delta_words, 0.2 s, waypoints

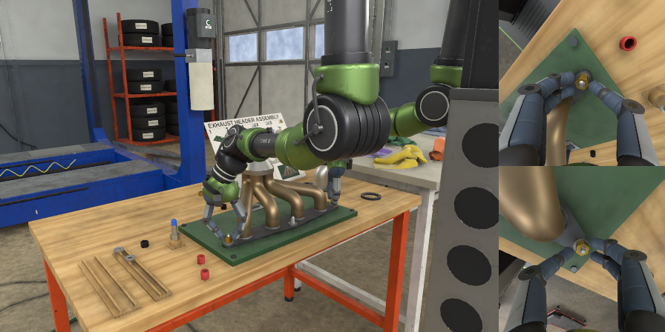R 266 400 1118, 1 99 12, 12 -12 99, 24, tips 0 -21 145, 12 21 147, -12 20 147. L -61 400 862, 12 99 -1, -99 12 10, 21, tips 0 19 145, 12 -19 146, -12 -18 146. Base. Camera 453, 0 25 97, 100 1 0

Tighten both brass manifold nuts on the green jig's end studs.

R right 2 up 2 near 1 tipaway 5 ccw 36 tipleft 1 close 1t500501500i500499500m500500500 L left 1 up 1 near 1 ccw 38 tipright 1 open 1t500500500i500500500m500499500 B500500500
